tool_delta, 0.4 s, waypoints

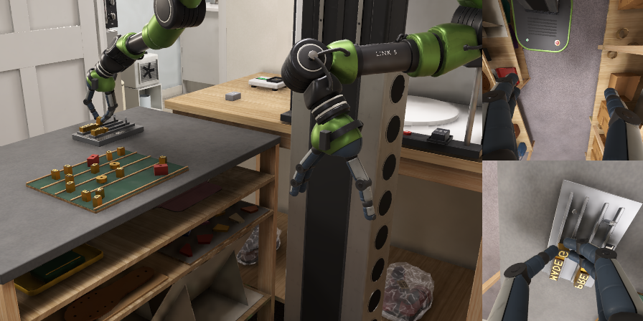R -446 470 1630, -11 99 9, 96 13 -23, 10, tips 0 -15 145, 12 10 146, -12 14 147. L 161 394 846, 0 100 0, 73 0 -68, 126, tips 0 75 145, 12 -74 147, -12 -74 147. Base. Camera 533, 0 36 93, 100 0 0

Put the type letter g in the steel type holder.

R498504507498499500490t500502500i500501500m500494498 L500500500500500500500 B500500500
